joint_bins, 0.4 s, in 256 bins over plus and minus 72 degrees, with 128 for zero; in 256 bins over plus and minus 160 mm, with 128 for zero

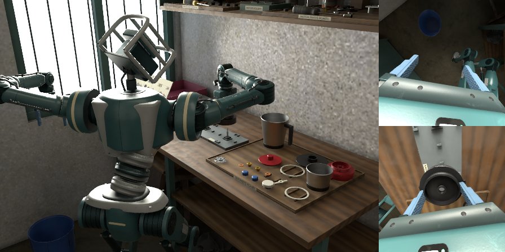R joints 103 53 -95 95 -82 95 -12, 482 -276 148, -1 0 -100, 81 -58 0, 83. L joints 56 131 -56 129 111 -82 13, 195 476 160, -1 0 -100, 17 -99 -1, 110. Torso joints 273. Base. Camera -1211 -536 779, 90 23 -38, 24 -97 -3

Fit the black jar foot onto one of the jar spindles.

124 99 129 98 127 126 127 169 128 128 128 128 128 128 128 255 128 128 128 128
